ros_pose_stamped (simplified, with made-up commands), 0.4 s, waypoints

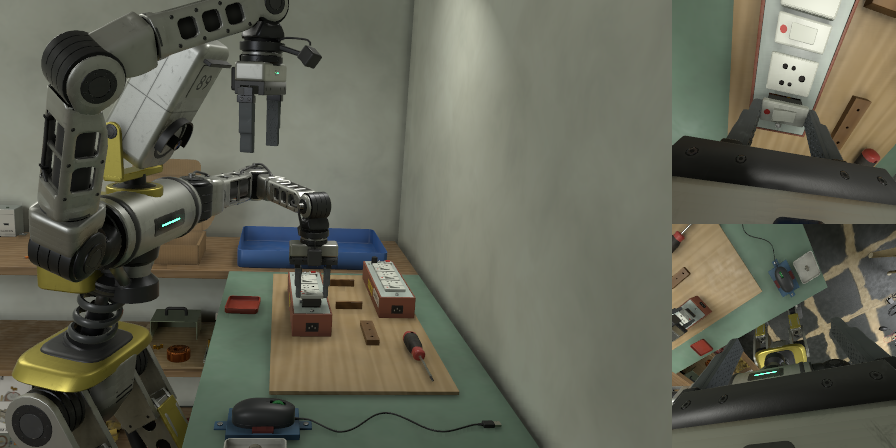R 323 -110 1291, 0 0 -100, 0 -100 0, 110. L 308 326 901, 0 0 -100, 95 32 0, 53. Base. Camera 660 -1086 1390, -20 95 -22, 97 22 5
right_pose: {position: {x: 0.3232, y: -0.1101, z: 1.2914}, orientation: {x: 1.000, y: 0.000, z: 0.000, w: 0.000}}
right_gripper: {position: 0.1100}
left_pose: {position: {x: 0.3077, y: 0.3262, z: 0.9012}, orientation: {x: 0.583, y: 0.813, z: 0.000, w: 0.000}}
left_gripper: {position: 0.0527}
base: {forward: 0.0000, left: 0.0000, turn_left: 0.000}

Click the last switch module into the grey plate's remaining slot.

left_pose: {position: {x: 0.3076, y: 0.3262, z: 0.8956}, orientation: {x: 0.580, y: 0.815, z: 0.000, w: 0.000}}
left_gripper: {position: 0.0427}
